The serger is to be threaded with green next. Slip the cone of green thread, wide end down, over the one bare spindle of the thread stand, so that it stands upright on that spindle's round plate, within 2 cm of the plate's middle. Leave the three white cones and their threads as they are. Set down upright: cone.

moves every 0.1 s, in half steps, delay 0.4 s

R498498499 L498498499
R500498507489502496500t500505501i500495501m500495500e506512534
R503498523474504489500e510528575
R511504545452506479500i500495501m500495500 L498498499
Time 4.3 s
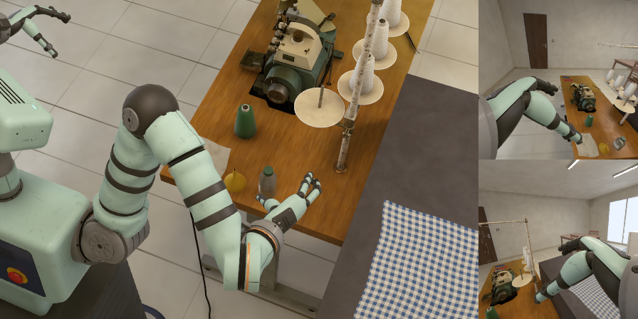C556 R515746395497554584593470523081t513490603i518589604m503590605e459703405 L401741487574567495488505401081t513510603i518411604m503411605e306742500

R517514566428508470500t500505500i500496500m500495500
R520522577414506461500t500506501i500496501m500498500
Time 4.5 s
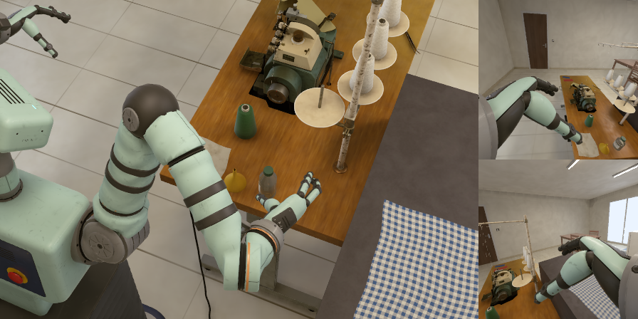C556 R516746395497555584593470523081t513490603i518589604m503589605e459703405 L401741487574567495489505401081t513510603i518411604m503411605e306742500

R523532580409502457500t500520501i500488501m500494500
R523540580409492454500t500505501i500497500m500498500 L498496496
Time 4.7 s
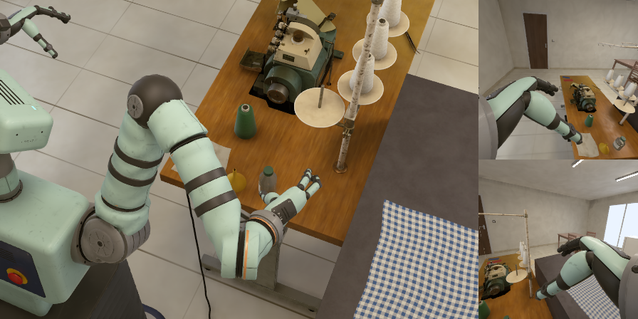C556 R517746398502565576591468525078t513494604i518584605m503585605e460705413 L401741487574567495489505401081t513510603i518411604m503411605e306742500

R519546578410484455500t501514500i500491500m500494500
R515550578412474456500t500490499i500506499m500501500
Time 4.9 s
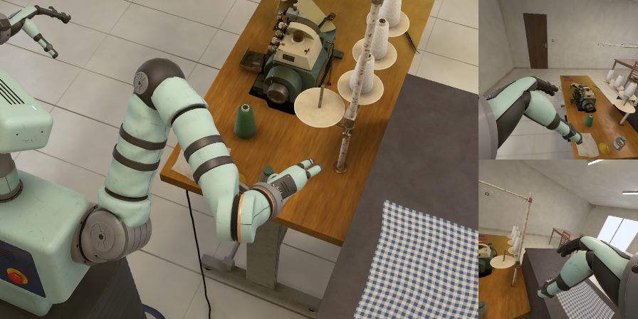C556 R519749405514584552588465533073t513497604i518581606m503583605e460714430 L401741487574567495489505401081t513510603i518411604m503411605e306742500

R508556581413466459500
R502562580414460461500
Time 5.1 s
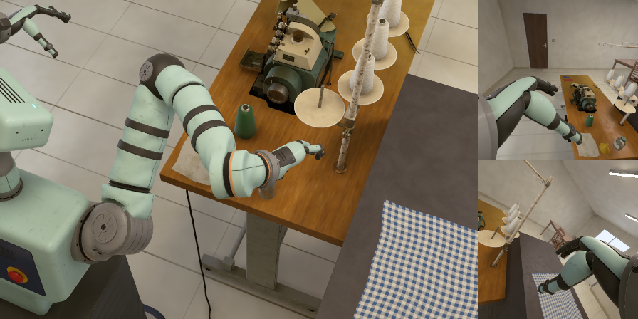C556 R523754414529594520582465546059t513506606i518575607m503580605e459731448 L401741488574567495489505401081t513510603i518411604m503411605e306742500

R497566577414456464500e480696483
R493568572415452467500e514706448
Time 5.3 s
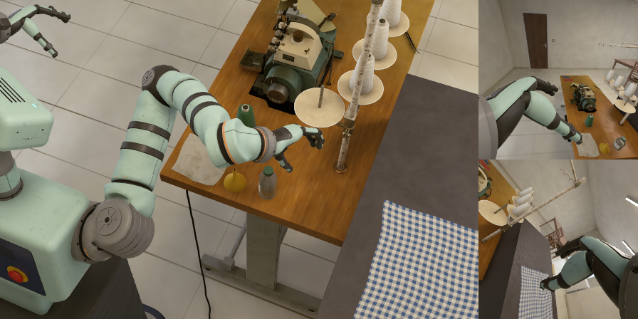C556 R525759422545589490572471563053t513510606i518573606m503578605e456752460 L401741488574567495489505401081t513510603i518411604m503411605e306742500

R491572567415450471500e530692420
R489572563415448471500e543666398
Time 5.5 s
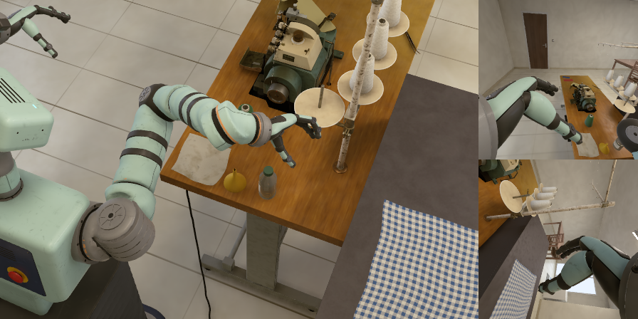C556 R527765430560574469558486580066t513501605i518579606m503580605e451772465 L401741487574567495489505401081t513510603i518411604m503411605e306742500

R486570559416448474500e558638381
R482568559416446474500e570606372
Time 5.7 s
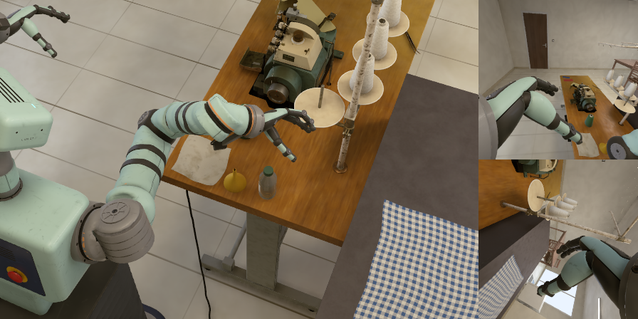C556 R526771439575552460543507590069t513498605i518580605m503580605e448793463 L400741488574567495489505401081t513510603i518411604m503411605e306742500

R479566557416444474500e551576388
R476564558415444471500
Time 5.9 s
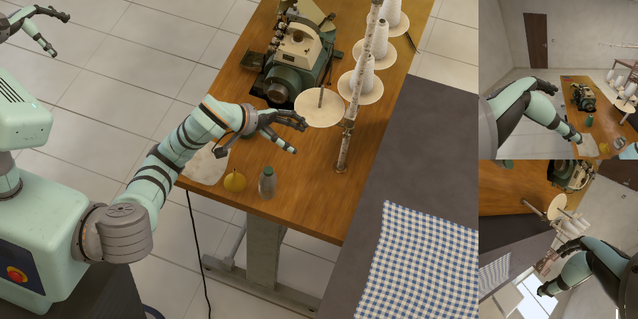C556 R525779447587530462528534590070t513498605i518580605m503580605e451814455 L401741488574567495488505401081t513510603i518411604m503411605e306742500

R472558560418444471500
R469556561418444471500
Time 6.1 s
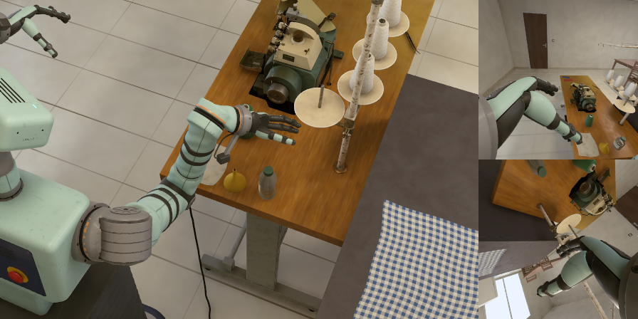C556 R524786454596510473516560579070t513498605i518580605m503580605e456830442 L401741488574567495488505401081t513510603i518411604m503411605e306742500

R469558561419444469500
R470558559419442469500
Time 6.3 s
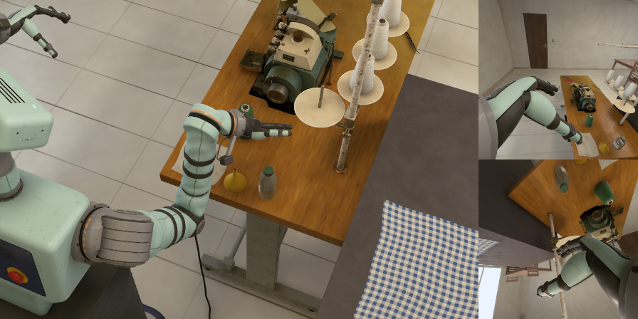C556 R521794461600494494509581558070t513498605i518580605m503580605e461839430 L401741487574567495488505401081t513510603i518411604m503411605e306742500

R470558559417442468500e534502462
R470558559418444466500e540494470
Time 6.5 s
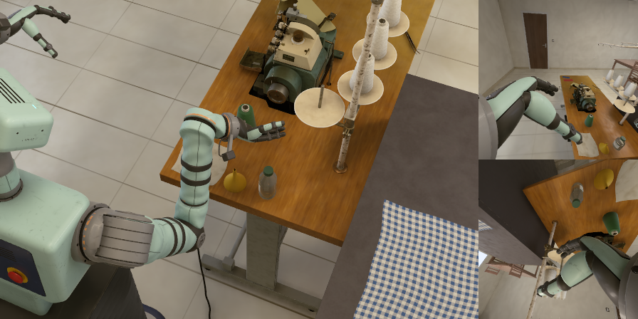C556 R518800469597485518509595531070t513498605i518580605m503580605e461844422 L401741488574567495488505401081t513510603i518411604m503411605e306742500

R471560557418444466500
R474562557417442468500
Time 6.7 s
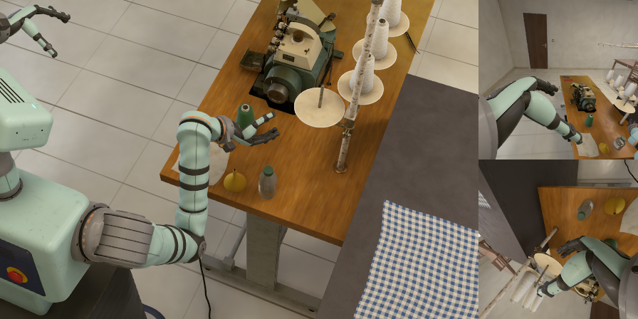C556 R514808477589484543517599503070t513498605i518580605m503580605e462846417 L401741488574567495488505401081t513510603i518411604m503411605e306742500

R476560558419442469500
R477560556420442467500
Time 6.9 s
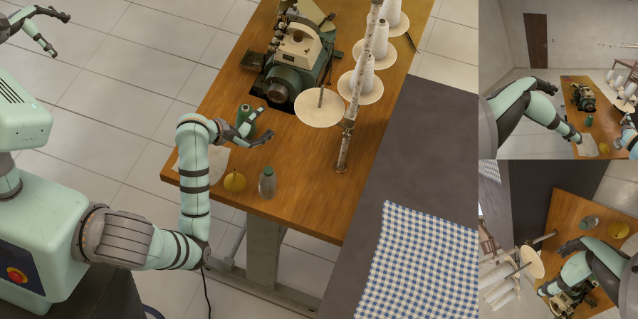C556 R510815485575491565531592477070t513498605i518580605m503580605e465847412 L401741487574567495488505401081t513510603i518411604m503411605e306742500

R479562557421442466500
R480562555422442467500
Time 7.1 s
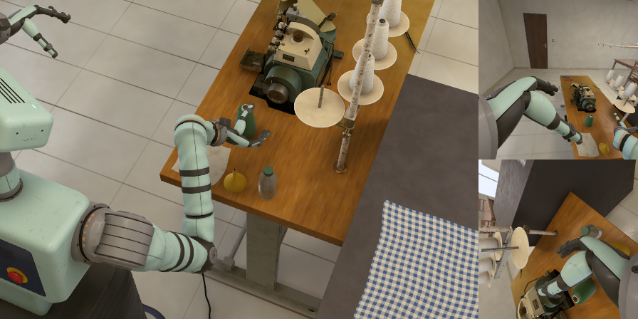C556 R506823492559506580548577458070t513498605i518580605m503580605e469846410 L401741487574567495488505401081t513510603i518411604m503411605e306742500

R480560551425444470500
R485548542440454477500
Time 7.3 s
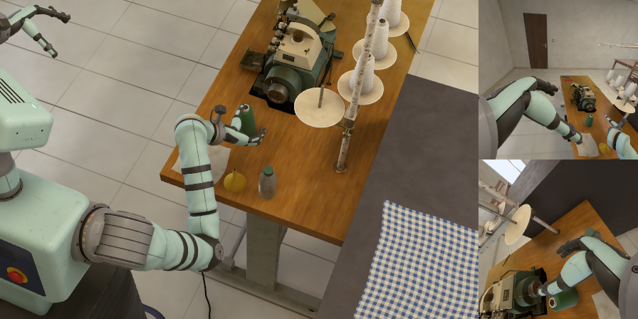C556 R502831499543527586566556450070t513498605i518580605m503580605e472844410 L401741488574567495488505401081t513510603i518411604m503411605e306742500

R490530529459466483500
R496512514478480490500
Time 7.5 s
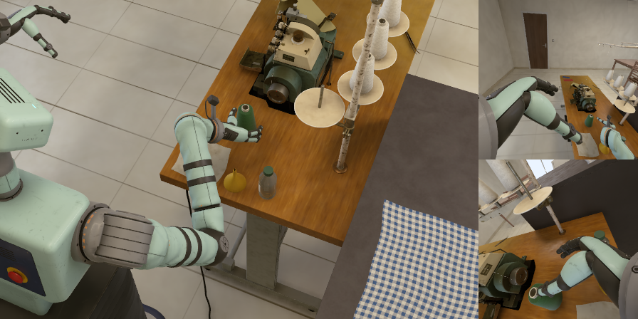C556 R499840505529548583583531453070t513498605i518580605m503580605e476841412 L401741488574567495489505401081t513510603i518411604m503411605e306742500

R502498504491494495500
hold
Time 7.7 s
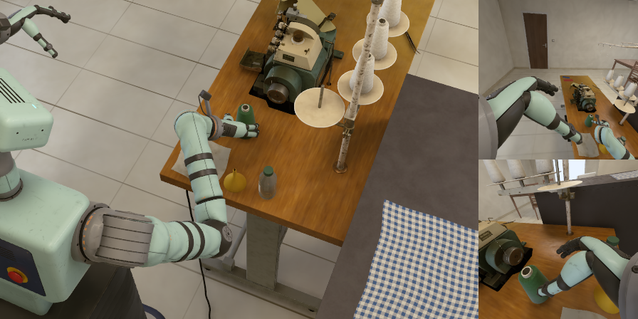C556 R496849510519567572593510466070t513498605i518580605m503580605e478838416 L401741488574567495489505401081t513510603i518411604m503411605e306742500

hold
hold
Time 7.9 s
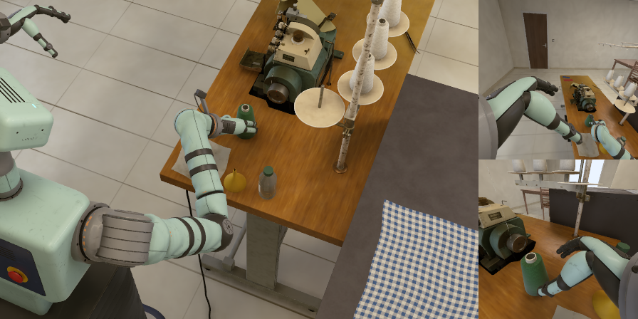C556 R495852513515575564597501475070t513498605i518580605m503580605e479836419 L401741488574567495489505401081t513510603i518411604m503411605e306742500

hold
hold
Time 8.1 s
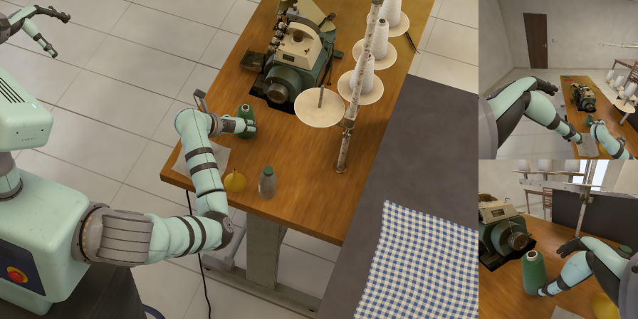C556 R495853513515576563597500476070t513498605i518580605m503580605e479835420 L401741487574567495488505401081t513510603i518411604m503411605e306742500

R501492498
hold
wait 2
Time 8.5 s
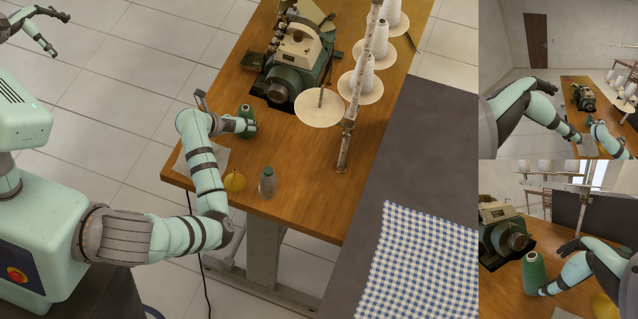C556 R495852513516576563597500476070t513498605i518580605m503580605e479835420 L401741488574567495488505401081t513510603i518411604m503411605e306742500

R505506512
R512518528502498501500
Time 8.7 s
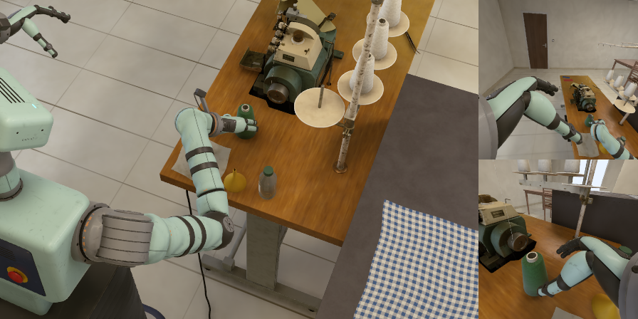C556 R495852513516576563597500476070t513498605i518580605m503580605e479835420 L401741488574567495488505401081t513510603i518411604m503411605e306742500

R515526539
R514530543
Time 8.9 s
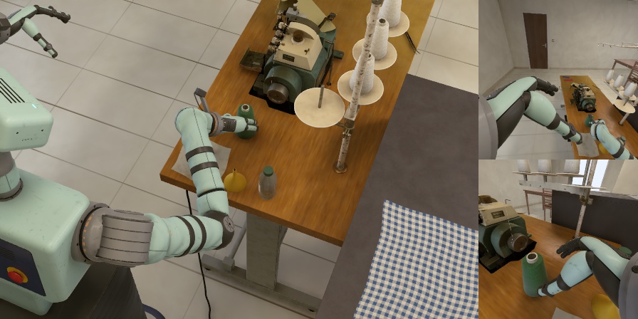C556 R495852513516576563597500476070t513498605i518580605m503580605e479835420 L401741488574567495488505401081t513510603i518411604m503411605e306742500

R511524537
R507516525
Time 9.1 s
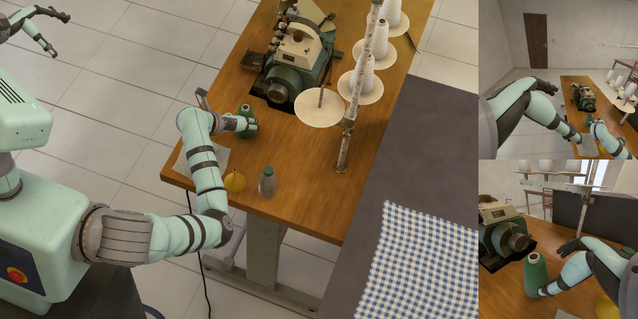C556 R496853515516576563597500476070t513498605i518580605m503580605e479835421 L401741487574567495488505401081t513510603i518411604m503411605e306742500

R503506511
hold
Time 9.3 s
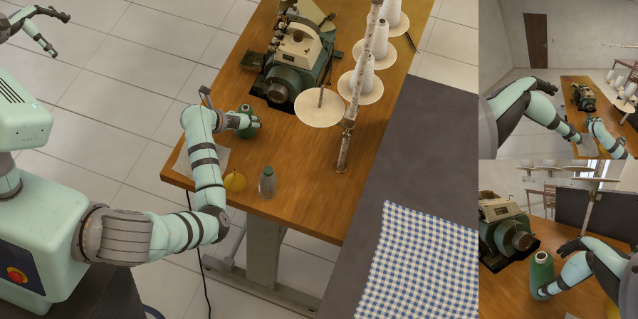C556 R498857520515576563597500477070t513498605i518580605m503580605e477835423 L401741488574567495489505401081t513510603i518411604m503411605e306742500

hold
hold
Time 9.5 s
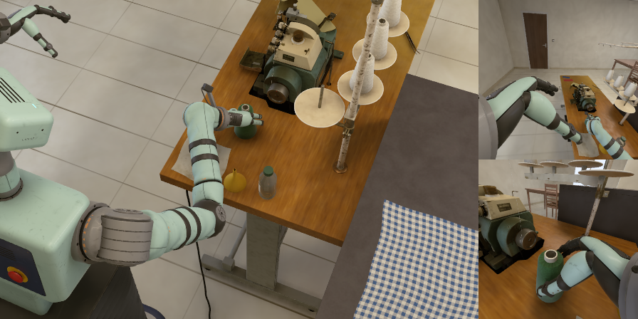C556 R499859524515576563597500477070t513498605i518580605m503580605e474834427 L401741488574567495489505401081t513510603i518411604m503411605e306742500

hold
hold
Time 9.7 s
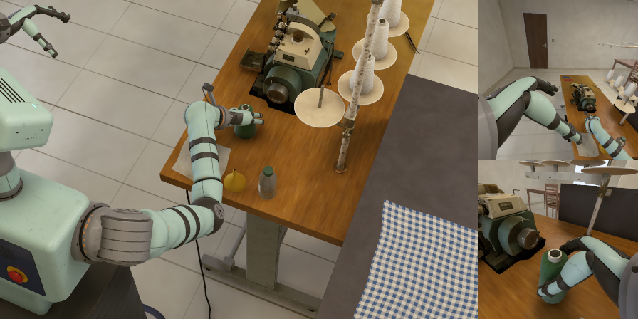C556 R499860525515576563597500477070t513498605i518580605m503580605e473834428 L401741488574567495488505401081t513510603i518411604m503411605e306742500

R498498499
R498500496
R498498496
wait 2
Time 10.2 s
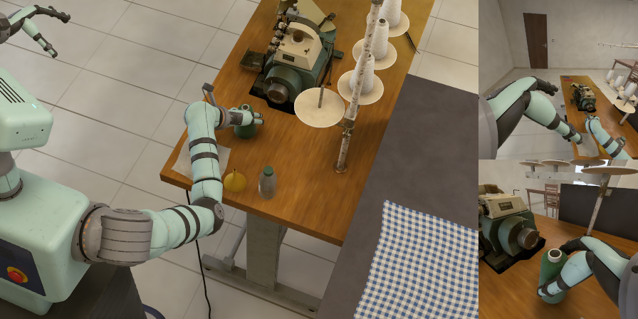C556 R499860525515576563597500477070t513498605i518580605m503580605e473834428 L401741488574567495488505401081t513510603i518411604m503411605e306742500

hold
Rt500504500i500496500m500495500
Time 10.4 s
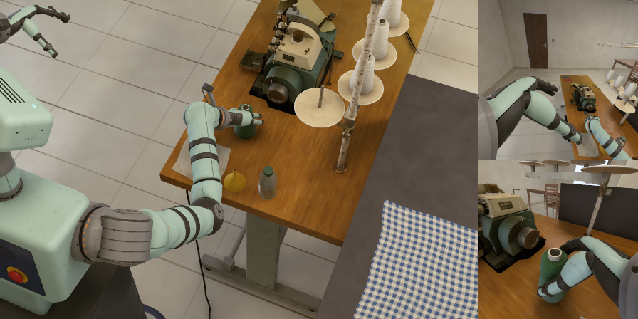C556 R499861525515576563597500477070t513498605i518580605m503580605e473834428 L401741488574567495488505401081t513510603i518411604m503411605e306742500

hold
Ri500496500m500495500
Rt500503500i500496500m500495500
Rt500503500i500496500m500495500
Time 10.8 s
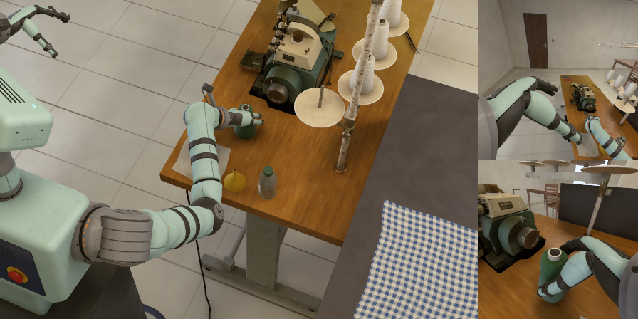C556 R499861525515576563597500477070t513498605i518580605m503580605e473834428 L401741488574567495488505401081t513510603i518411604m503411605e306742500

Rt500503500i500496500m500495500
Rt500503500i500496500m500495500
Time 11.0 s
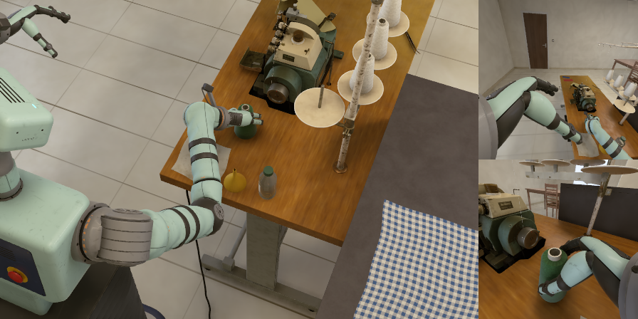C556 R499860525515576563597500477063t513501605i518577605m503576605e473834428 L401741488574567495488505401081t513510603i518411604m503411605e306742500

Rt500503500i500495500m500495500
Rt500504500i500495500m500495500
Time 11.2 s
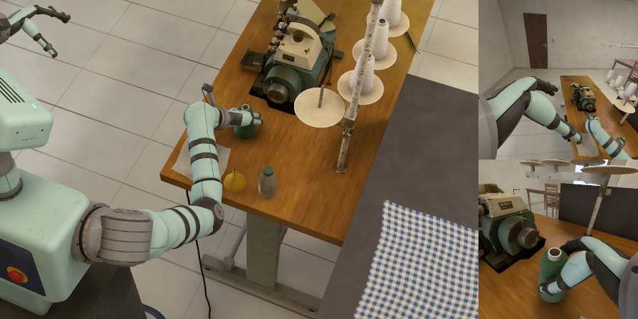C556 R499860525515576563597500477059t513502605i518575605m504574605e473834428 L401741488574567495488505401081t513510603i518411604m503411605e306742500

Ri500495500m499500500
Rt500504500i500495500m500501500
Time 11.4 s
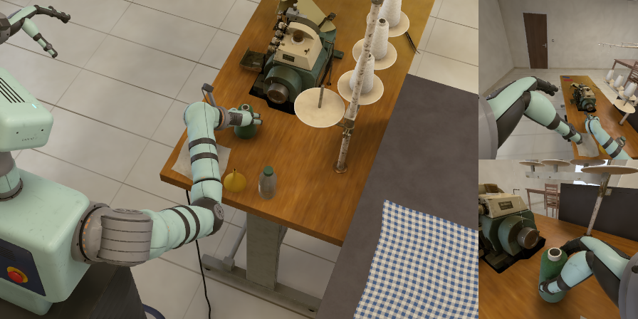C556 R499860525515576563597500477055t513504605i518572605m504571605e473834428 L401741488574567495488505401081t513510603i518411604m503411605e306742500

Rt500499500i500495500
Rt500500499i500499500m500499500
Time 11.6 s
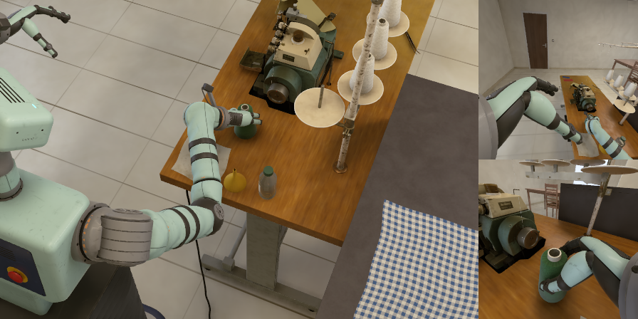C556 R499860525515576563597500477050t513506605i518569605m504568605e473834428 L401741488574567495488505401081t513510603i518411604m503411605e306742500

Rt500509499i500495499m500496499
Rt501519498i500490498m500494499
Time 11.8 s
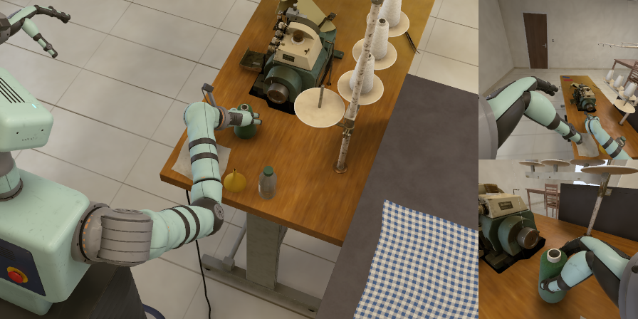C556 R499860525515576563597500477047t513507605i518566605m503568605e473834428 L401741488574567495488505401081t513510603i518411604m503411605e306742500

Rt501523497i500487497m500492498
R501488498t501521497
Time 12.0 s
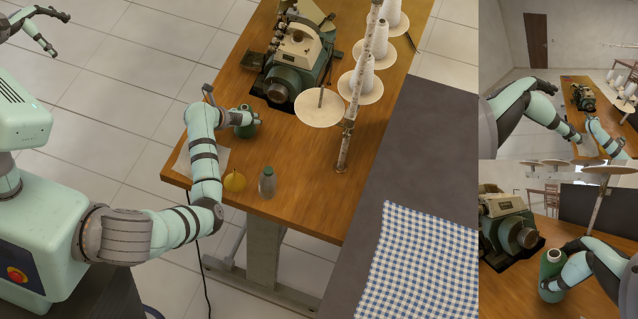C556 R499860525515576563597500477047t513507605i518565606m503569605e473834428 L401741488574567495488505401081t513510603i518411604m503411605e306742500

R502474497t501523496i499484497m500490498e512490503
R506452494i499485497e521482503
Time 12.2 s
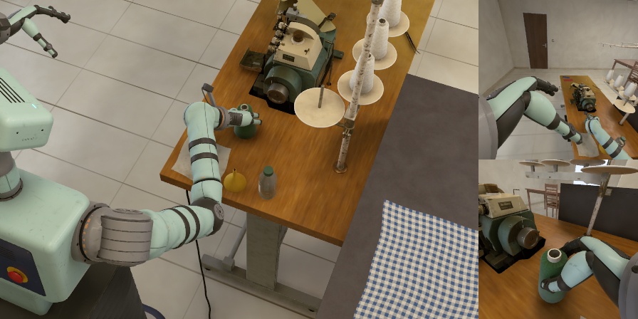C556 R499860525515576563597500477045t513509604i518565605m503567605e473834428 L401741488574567495488505401081t513510603i518411604m503411605e306742500

R511428488500504500500t502523496
R516410484500508500500
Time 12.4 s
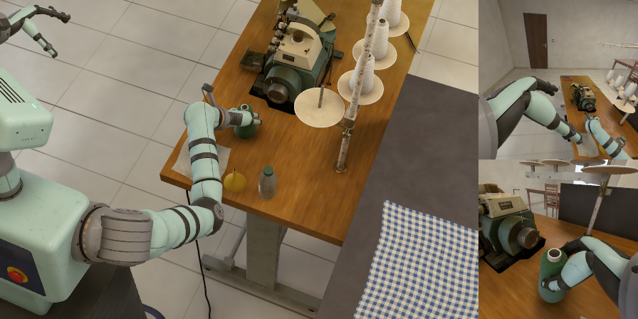C556 R499860525515576563597500477043t513510604i518564605m503567605e473834428 L401741488574567495488505401081t513510603i518411604m503411605e306742500

R521402480500510500500
R524398479500510500500
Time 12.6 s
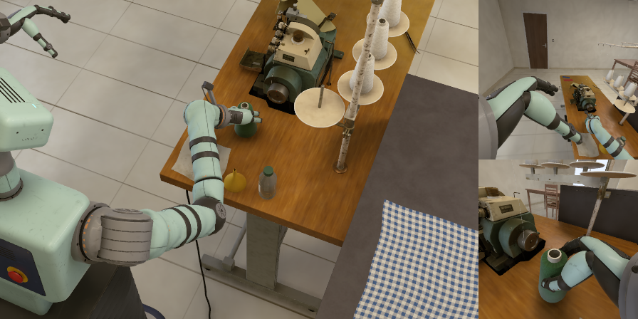C556 R499857525515576563597500477043t512510605i518564605m503566605e474833428 L401741488574567494488505401081t513510603i518411604m503411605e306742500

R527396477498512499500
R528396475498514499500e542438515
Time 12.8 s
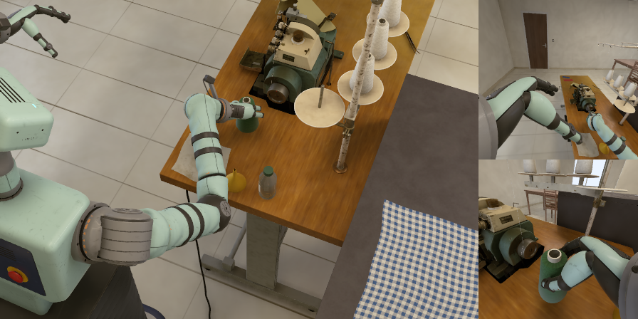C556 R501849523516576563597500475043t513510605i517564605m503566605e477831428 L401741488574567495488505401081t513510603i518411604m503411605e306742500

R528398475500516500500e541432512
R531400474500516500500e537428512
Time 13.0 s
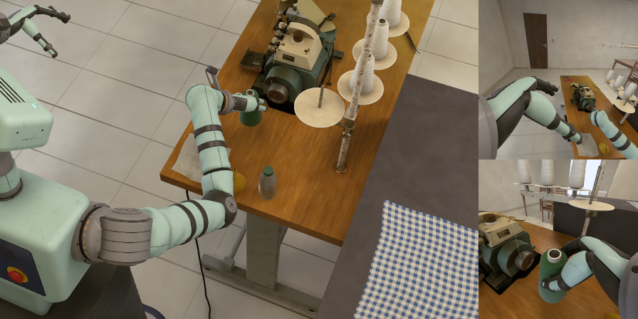C556 R504838521518576563596500471043t513510605i517564605m503566605e481827429 L401741488574567495488505401081t513510603i518411604m503411605e306742500

R534398473500516500500
R537398473500516500500
